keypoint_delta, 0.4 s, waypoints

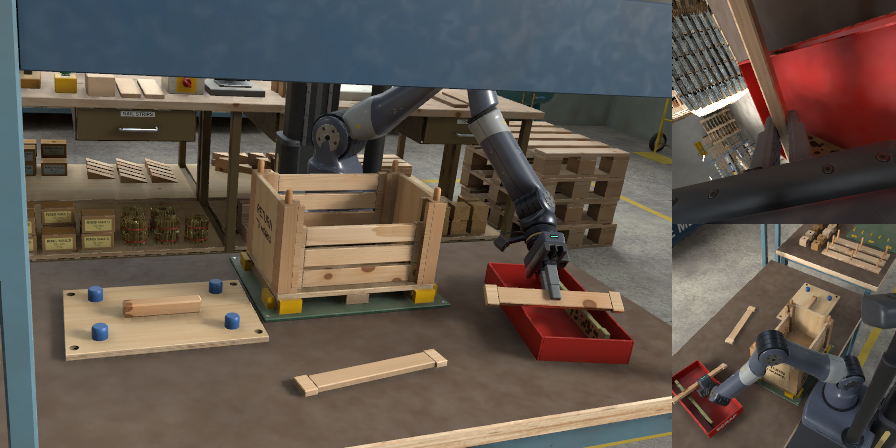R 492 573 1281, 6 57 -82, -5 82 57, 11. Base. Camera 635, 3 34 94, 99 -10 0

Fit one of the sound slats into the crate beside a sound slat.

R427362492502542531501521525 B500500500
